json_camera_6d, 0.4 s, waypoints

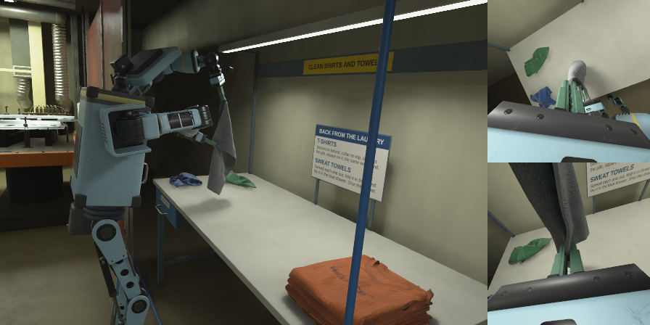R -168 -103 1840, 80 38 47, 42 21 -88, 7. L -113 -348 1809, 27 89 37, -18 42 -89, 3. Base. Camera 1404, 6 -98 -20
{"right": {"position": [-0.168, -0.103, 1.840], "rotation": [0.436, -0.900, -0.012, 0.415, 0.213, -0.884], "gripper": 0.007}, "left": {"position": [-0.113, -0.348, 1.809], "rotation": [0.948, -0.172, -0.269, -0.176, 0.422, -0.890], "gripper": 0.003}, "base": [0.000, 0.000, 0.000]}

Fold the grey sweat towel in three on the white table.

{"right": {"position": [-0.167, -0.103, 1.839], "rotation": [0.438, -0.899, -0.015, 0.408, 0.214, -0.887], "gripper": 0.027}, "left": {"position": [-0.113, -0.348, 1.809], "rotation": [0.948, -0.173, -0.268, -0.174, 0.422, -0.890], "gripper": 0.002}, "base": [0.000, 0.000, 0.000]}
